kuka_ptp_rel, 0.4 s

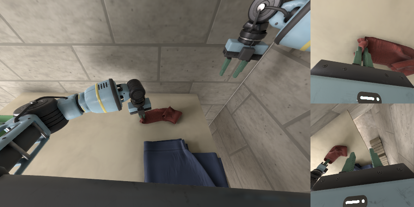R joints 135 39 -99 74 -76 98 -133, 588 -288 274, -1 1 -100, -22 -98 0, 43. L joints 96 25 -83 89 72 -86 83, 524 97 17, 1 -4 -100, 34 -94 4, 6. Torso joints 416. Base. Head 3 49. Camera 187 4 520, 66 3 -75, 5 -100 0

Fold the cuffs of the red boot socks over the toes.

R: PTP_REL {A1 0.01, A2 0.04, A3 0.00, A4 0.10, A5 0.00, A6 -0.01, A7 0.06}
L: PTP_REL {A1 2.92, A2 -2.66, A3 0.56, A4 -0.69, A5 1.40, A6 -4.92, A7 1.17}
L: GRIP(6.6)
